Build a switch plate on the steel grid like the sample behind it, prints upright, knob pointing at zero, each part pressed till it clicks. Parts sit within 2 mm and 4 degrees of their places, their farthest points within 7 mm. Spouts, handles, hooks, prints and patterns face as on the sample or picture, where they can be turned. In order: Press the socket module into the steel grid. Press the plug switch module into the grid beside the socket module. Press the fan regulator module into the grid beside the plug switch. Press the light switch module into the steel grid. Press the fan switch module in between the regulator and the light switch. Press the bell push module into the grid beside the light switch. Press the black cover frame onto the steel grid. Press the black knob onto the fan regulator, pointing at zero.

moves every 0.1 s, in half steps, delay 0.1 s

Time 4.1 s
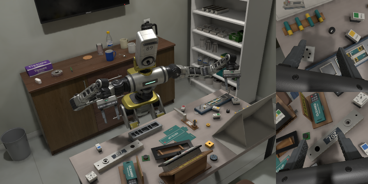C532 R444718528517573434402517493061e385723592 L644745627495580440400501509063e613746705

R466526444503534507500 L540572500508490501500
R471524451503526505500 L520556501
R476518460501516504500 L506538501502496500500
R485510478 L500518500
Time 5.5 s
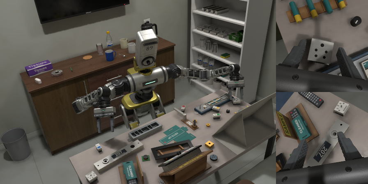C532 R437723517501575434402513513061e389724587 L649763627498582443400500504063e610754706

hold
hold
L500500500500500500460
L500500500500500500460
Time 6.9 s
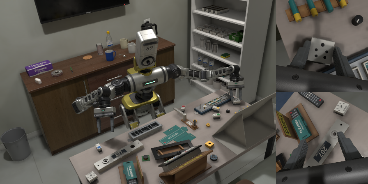C532 R437723517501575434402513513061e389724587 L649763627498582443400500504046e610755706

Le493536465
Le492538458
Le492536456
Le491536452
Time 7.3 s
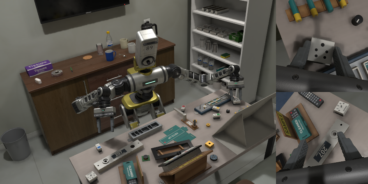C532 R437723517501575434402513513061e388724587 L649763627498582443400500504046e608762698

Le491532450
Le489528450
R497502495500504500500 L500492500e496514461
R490508482502510500500 L500470500500498500500e510488489
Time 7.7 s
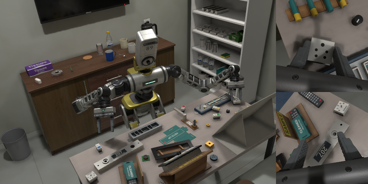C532 R437723516501575433402513514061e389724587 L649763627498582443400500504046e607767688

R480516469504518503500 L492446497500496500500e524464516
R472520455504526503500 L477422491500494500500e531444535
R469524447505532505500 L454420483500492500500e528438545
R466526444505536505500 L427442475500490500500e515450547
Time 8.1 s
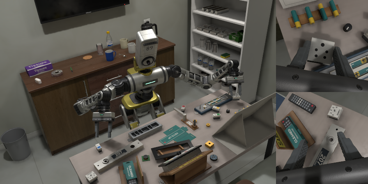C532 R432728507487577437406510531061e394725582 L644748625501582443400500499046e612757693

R466526444505536505500 L408470466498490500500e505462545
R466526444505536505500 L398490463498490502500e503470537
R466526444506536503500 L394498462500490502500e505476519
R466526442506536503500 L394500462500490502500e510474501
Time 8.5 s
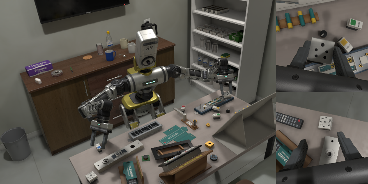C532 R424733496470579447417505555061e403726575 L624745618506582443400501491046e614750701

R466526444506534503500 L398498463498490502500
R469524449506532501500 L406500464498490502500e518450490
R472520454506528501500 L412500467498492502500e519426493
R481514465504518501500 L427498473500494500500e518410499
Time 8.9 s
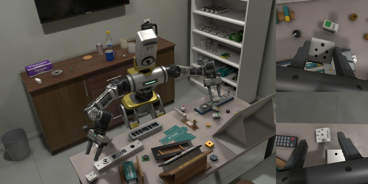C532 R417739484457581461434501575061e415723568 L602745610510582444401501483046e617738700

R487510478500510502500 L450500483500494502500e512450488
R490506484500506502500 L462500486e507512454
R492506485 L460500484500496502500e509540437
R492506485500502500500 L458498484500496500500e505534426
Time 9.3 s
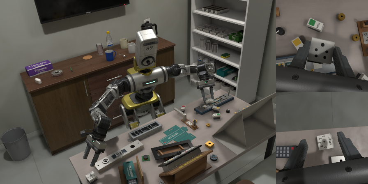C532 R415740481455581463437500577061e421721566 L594745607511582444402499480046e620736692

R494504489 L440498479500494500500e503524408
R499502496500502500500 L418502470500492500500e498510378
L402498463500490498500e490484359
L396498463500490500500e478464359
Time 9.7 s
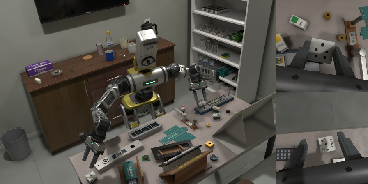C532 R414741479454581464438500578061e422721565 L578745601515582445403500474046e619737668

L396500465498490500500e467450368
L396500465500488502500e456438374
L396500463500488502500e444426383
L396500463500490502500e432418397
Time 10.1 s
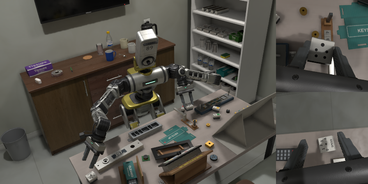C532 R414741479454581464438500578061e422721565 L556745593520582446406500466046e610725640

L398500465500490500500e422412410
L398500465500490500500e411416420
L396500463500490502500e404414435
L396500465500490502500e396410450
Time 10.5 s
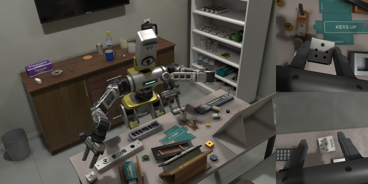C532 R414741479454581463438500578061e422721565 L534745585524582448409500459046e592706623

L398500465500490502500e390414464
L398502465500490502500e385434469
L404512466500490502500e393470470
L414524469500492502500
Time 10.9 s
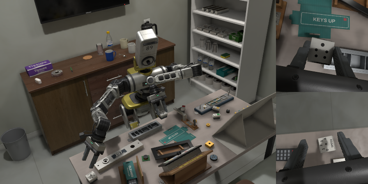C532 R414741479454581463438500578061e422721565 L513746578529581450413501451046e568692615

L440532479500494502500
L471532490
L490524497
hold
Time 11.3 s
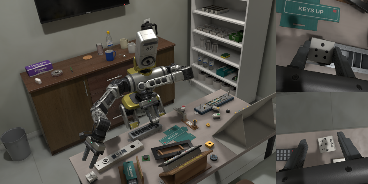C532 R414741479454581463438500578061e422721565 L505752575530581450414500448046e559696612

L500502502
hold
hold
hold
L500506500502500500500
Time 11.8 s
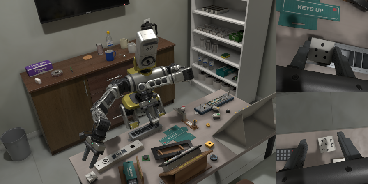C532 R414741479454581463438500578061e422721565 L505752575529582450414500449046e559696612

L500514500
L500518502
L500518502
L500520500
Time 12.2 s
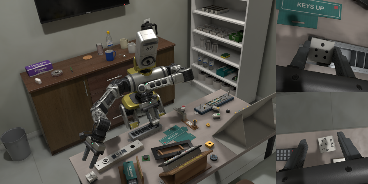C532 R414741479454581463438500578061e422721565 L505756575529582451414500449046e559698611

L500522500
L500528500
L500532500
L500536500
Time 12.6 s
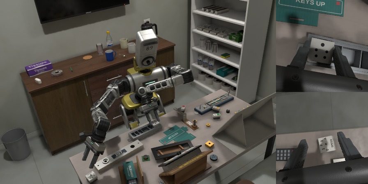C532 R414741479454581463438500578061e422721565 L505761575529582451414500449046e558700610

L500540500
L502542502
hold
L502536500508500503500
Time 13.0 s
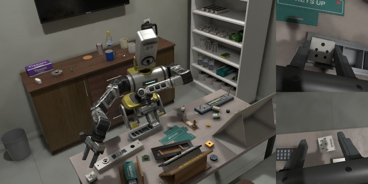C532 R414741480454581463438500578061e422721565 L504762575531580449414500449046e557700610

R501502496
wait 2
L500522500504500503500
L500508500502500500500
L500504500
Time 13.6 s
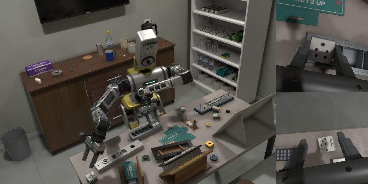C532 R414741479454581463438500578061e423721565 L504762575531580449414500449046e557700610

L500502500502500500517
hold
L500502500
hold
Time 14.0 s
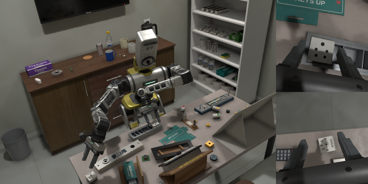C532 R414741479454581463438500578061e423721565 L504762575531581449414500449063e557700610

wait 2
L502480500500498500500
L505458505500496500500
L522438517502488502500
L542434532504480503497e530450527
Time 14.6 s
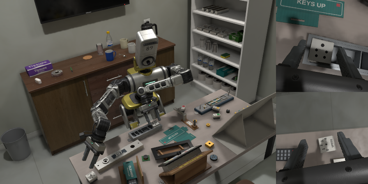C532 R414741479454581463438500578061e423721565 L505756576532581450415500447063e559697611

L561452549505474505500e541434540
L574476561505472505496e555448540
L581494567505472505500e566476534
L583500567507472505500e567482538
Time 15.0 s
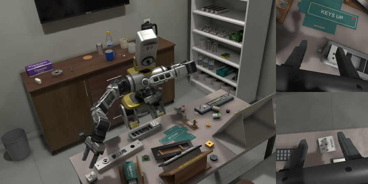C532 R414741479454581464438500578061e423720565 L521747588538584461428499430058e570687619

L583502567507472505500e568482544
L583502567505472505500
L583502567505472505500e569486557
L581504567505472505497e566480570
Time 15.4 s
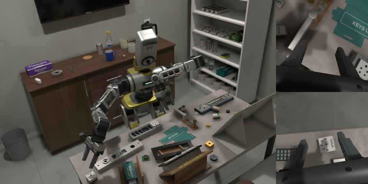C532 R414741479454581464438500578061e423720565 L536747601540587470442499419058e585683630

L579510568503474505500e569494569
L578520564503474507500e569514565
L561536549503476507500
L539550534503480505500
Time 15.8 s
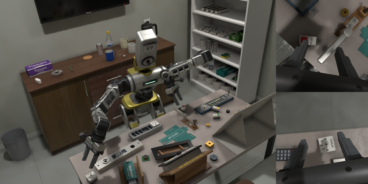C532 R414741479454581463438500578061e423721565 L553750615541589480459499409055e599685644

L520548517504488501500
L507536505502494500500
L500520500
hold
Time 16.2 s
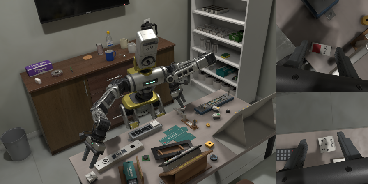C532 R414741479454581464438500578061e423721565 L557759618541590485466500406055e601689642

hold
hold
L500508500
L500518498
L500522498
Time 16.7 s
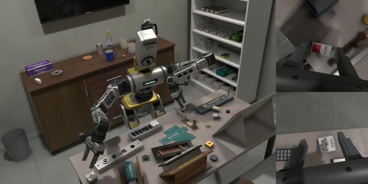C532 R414741479454581463438500578061e423721565 L557761618541590485466500406055e601690641

L500518500
L500510500
hold
hold
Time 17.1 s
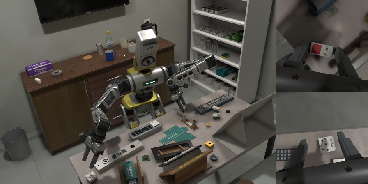C532 R414741479454581463438500578061e423721565 L557764618541590485466500406055e601691640

L500500500500500500460
L500502500500500500460
L500502500500500500460
L502502500500500500490
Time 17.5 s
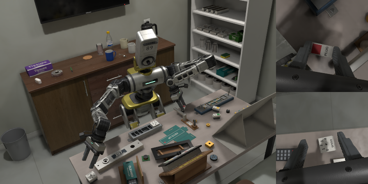C532 R414741479454581463438500578061e423721565 L557764618541590485466500406044e601691640

L502502500500500500490
L500502500500500500490
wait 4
L500478500500506500500
L500456500500512500500
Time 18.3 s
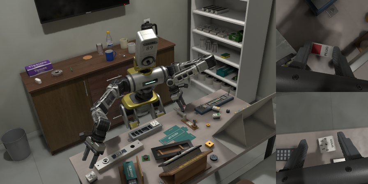C532 R414741479454581464438500578061e423721565 L557761618541590484463500407044e601691641

L495444495500522500500
L489446490500532500500
L484452486500538500500
L476458482500540500500
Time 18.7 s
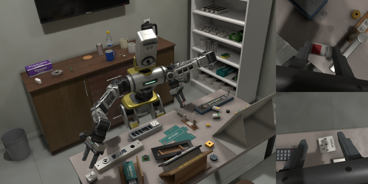C532 R414741479454581463438500578061e423721565 L554750615536590475442500418044e603687647

L469468475500540500500e490486503
L464478470500540500500
L460486468500540500500
L458492468500540500500
